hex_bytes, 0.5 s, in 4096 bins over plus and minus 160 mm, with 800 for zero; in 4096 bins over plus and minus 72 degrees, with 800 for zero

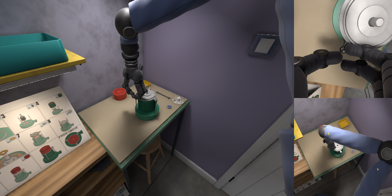R -72 371 520, 1 100 0, 82 0 -57, 0, tips 0 -12 158, 15 13 161, -15 7 158. Base. Head -8 36. Camera 534, 0 59 80, 100 0 0

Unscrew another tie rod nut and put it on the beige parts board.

8268537FD80480221BFFF8008008008007F47F4800800800800800800800800
